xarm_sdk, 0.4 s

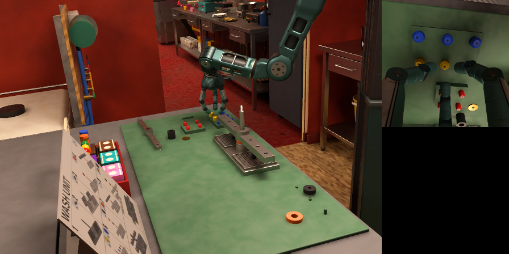R 474 -118 952, 0 0 -100, -7 100 0, 34, tips 0 -25 153, 22 13 152, -22 13 153. Base. Camera 184 1394 1487, 24 -90 -37, -97 -22 -9
arm.set_servo_cartesian([474.3, -117.5, 951.9, -179.8, 0.2, -176.0])
arm.set_gripper_position(196)
arm.move_thumb(0.0, -25.3, 152.5)
arm.move_index(22.1, 12.7, 152.1)
arm.move_middle(-21.9, 12.7, 152.6)
base.move(0.0, 0.0, 0.0)

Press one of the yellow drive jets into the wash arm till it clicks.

arm.set_servo_cartesian([474.0, -119.1, 927.1, -180.5, -0.2, -176.0])
arm.set_gripper_position(140)
arm.move_thumb(0.0, -20.0, 152.5)
arm.move_index(18.1, 10.7, 152.1)
arm.move_middle(-17.0, 9.7, 152.6)
